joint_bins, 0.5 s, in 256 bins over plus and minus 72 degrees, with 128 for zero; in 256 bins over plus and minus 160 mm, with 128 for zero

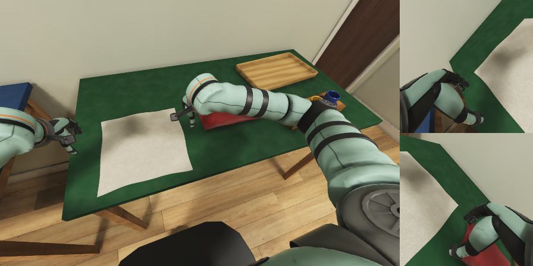R joints 61 50 -50 120 74 -111 108, 502 -132 110, 0 0 -100, 100 -2 0, 59, tips 13 3 104, 18 75 105, 3 75 105. L joints 44 55 -30 121 73 -107 88, 505 213 110, 0 0 -100, -100 2 0, 60, tips 12 -3 104, 18 -75 106, 3 -76 105. Torso joints 218. Base. Camera 148 -27 531, 54 -23 -81, -32 -94 5

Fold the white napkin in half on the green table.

119 110 115 112 98 140 129 188 128 128 128 128 128 128 128 128 128 122 110 113 114 97 146 120 189 128 128 128 128 128 128 128 128 128 128 128 128 128
